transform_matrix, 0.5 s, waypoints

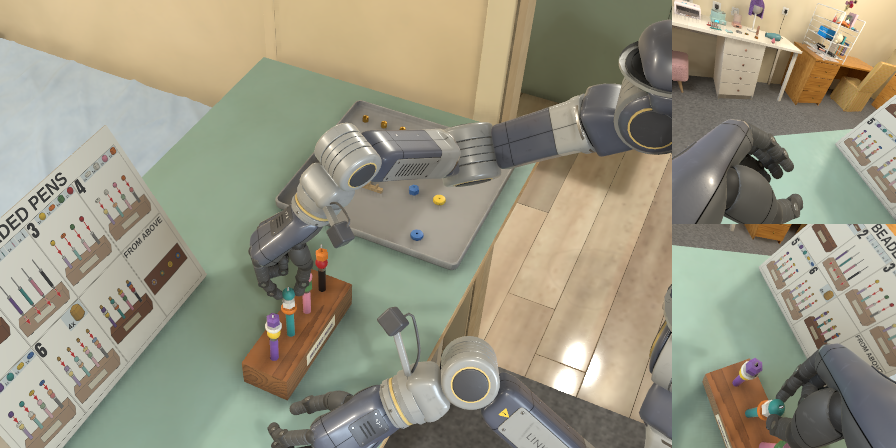R 566 -36 142, -12 1 -99, 96 25 -11, 5, tips 15 31 125, 16 60 126, 7 44 67, -10 41 60, -22 41 55. L 526 191 160, 73 -37 -57, -45 -89 0, 25, tips 15 -27 124, 21 -66 125, 4 -67 125, -12 -67 122, -27 -69 109. Base. Camera 393 808 1111, 9 -71 -70, -99 -12 0
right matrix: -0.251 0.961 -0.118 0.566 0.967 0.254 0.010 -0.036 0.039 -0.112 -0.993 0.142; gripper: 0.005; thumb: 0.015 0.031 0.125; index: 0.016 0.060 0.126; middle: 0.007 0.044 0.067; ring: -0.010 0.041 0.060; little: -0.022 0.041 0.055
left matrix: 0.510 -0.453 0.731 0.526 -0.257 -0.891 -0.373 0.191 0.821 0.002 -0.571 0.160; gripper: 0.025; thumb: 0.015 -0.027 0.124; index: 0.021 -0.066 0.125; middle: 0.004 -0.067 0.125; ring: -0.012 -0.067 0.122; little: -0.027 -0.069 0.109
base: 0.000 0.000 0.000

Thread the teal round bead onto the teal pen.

right gripper: 0.015; thumb: 0.015 0.024 0.125; index: 0.015 0.067 0.126; middle: 0.007 0.044 0.069; ring: -0.010 0.041 0.062; little: -0.021 0.040 0.055
left matrix: 0.510 -0.453 0.731 0.526 -0.259 -0.891 -0.372 0.191 0.821 0.001 -0.572 0.160; index: 0.021 -0.067 0.125
